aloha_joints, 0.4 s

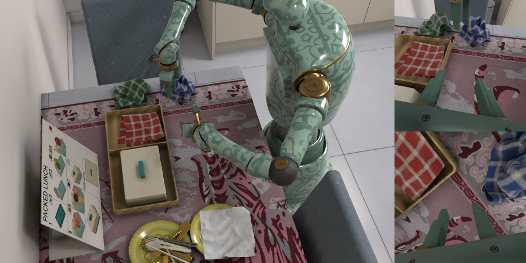R joints 113 25 -113 89 -96 77 62, 544 -98 131, -1 14 -99, -43 -89 -12, 39. L joints 90 59 -91 110 128 -42 -51, 506 120 171, 17 -79 -58, -98 -5 -21, 50. Torso joints 250. Base. Camera 675 1277 1629, -10 -61 -79, -98 19 -1
[1.566, 1.023, -1.587, 1.927, 2.230, -0.734, -0.883, 0.46, 1.966, 0.442, -1.980, 1.551, -1.668, 1.343, 1.079, 0.35, 0.250, 0.000, 0.000, 0.000]

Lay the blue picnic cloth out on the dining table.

[1.443, 1.105, -1.476, 1.947, 2.463, -0.763, -1.082, 0.50, 1.972, 0.401, -2.011, 1.491, -1.617, 1.447, 0.728, 0.35, 0.250, 0.000, 0.000, 0.000]
